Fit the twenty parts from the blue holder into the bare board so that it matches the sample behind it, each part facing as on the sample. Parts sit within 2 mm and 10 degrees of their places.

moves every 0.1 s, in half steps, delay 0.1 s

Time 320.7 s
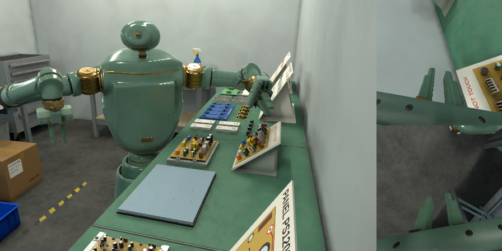C519 R382607500500600499589500545023e324573540 L567570490518530406484595528018e581573608

L534378496440510458500
L520386508446514450500
L502398518452516444500
L486414524460518440500
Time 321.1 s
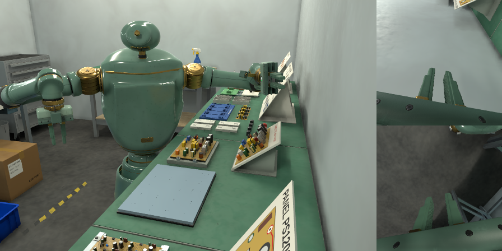C519 R382607500500600499589500545023e324573540 L572547491511488401518598490018e581574613

L474436528468520436500
L466458528476522434500
L462482528484522432500
L462502526492520432500
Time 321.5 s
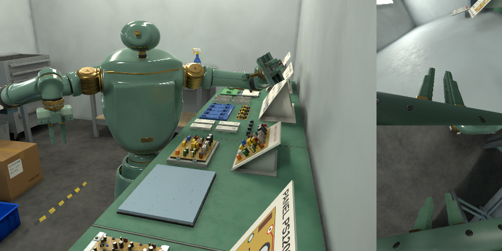C519 R382607500500600499589500545023e324573540 L566537496486471405557576468018e582574617

L464524524500518434500e500496518
L472540522508518436500e500496516
L484556520514514438500e500496516
L494562520518512442500e500492514
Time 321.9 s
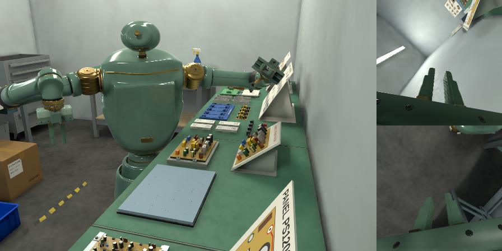C519 R382607500500600499589500545023e324573540 L560545501464486408581545462018e582573621

L504568520522508446500e498492514
L512566518522506452500e498494510
L520566520524504456500e500492508
L526564518524502462500e500496510
